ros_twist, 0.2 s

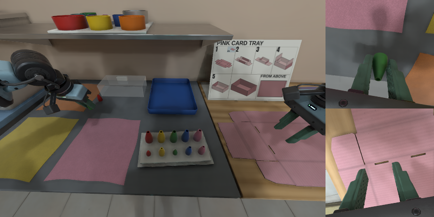R 412 -367 111, 1 1 -100, 100 1 1, 38. L 553 331 77, 34 -6 -94, 14 99 -1, 22. Base. Head 2 44. Camera 216 3 393, 72 2 -70, 3 -100 0

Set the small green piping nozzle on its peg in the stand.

right_twist: {linear: {x: 0.000, y: 0.000, z: 0.000}, angular: {x: 0.00, y: 0.00, z: 0.00}}
right_gripper: {position: 0.038}
left_twist: {linear: {x: -0.062, y: -0.134, z: 0.037}, angular: {x: 0.01, y: 0.00, z: -0.57}}
left_gripper: {position: 0.018}
cmd_vel: {linear: {x: 0.000, y: 0.000}, angular: {z: 0.00}}
head: {pan: 0.00, tilt: 0.00}
